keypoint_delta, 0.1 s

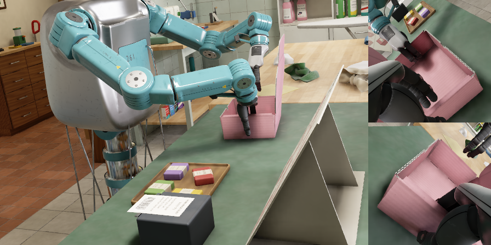R 138 471 1383, -1 100 -2, 32 2 95, 4, tips 16 39 122, 22 57 124, 4 59 123. L 204 392 1625, 3 99 10, 26 -11 96, 26, tips 15 -26 125, 21 -67 125, 4 -67 125. Base. Camera 501, -4 29 96, 99 13 0

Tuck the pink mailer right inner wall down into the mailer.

R500503500501500504499500496t501516493i498486494m500492496 L497511499499500495502500504t500501499i500501500m500501500 B500500500
